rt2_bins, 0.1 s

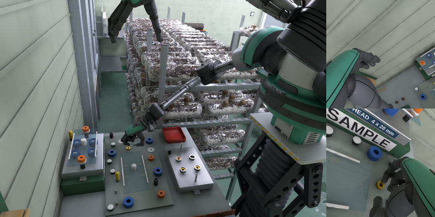R 518 -316 36, 0 1 -100, 97 -25 0, 16, tips 17 25 107, 18 69 108, 7 44 74, -10 40 66, -22 39 59. L 533 -51 604, 0 0 -100, -100 0 0, 96, tips 15 12 123, 21 -106 124, 4 -106 125, -13 -107 122, -28 -104 102. Base. Camera 604 525 720, -22 -85 -48, -97 22 6

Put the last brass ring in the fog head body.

0 132 125 124 128 128 130 212 128 128 128 128 128 128 128 128 128 128 128 128 128 128 128 128 128 128 128 128 128 0 128 128 128 128 128 128 128 128 128 128 128 128 128 128 128 128 128 128
